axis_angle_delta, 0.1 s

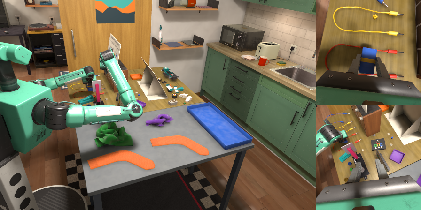R 626 -181 336, 57 31 -76, 48 -88 0, 39. L 807 152 71, 39 36 -85, 66 -75 -1, 40. Base. Camera -604 -992 954, 81 29 -51, 37 -93 6

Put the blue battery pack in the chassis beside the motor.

right position: 0.0 0.0 0.0
left position: 0.0 0.0 0.1; rotation: 0.26 -0.96 -0.11 0.1; gripper: 3.4
base: -0.1 0.0 0.2
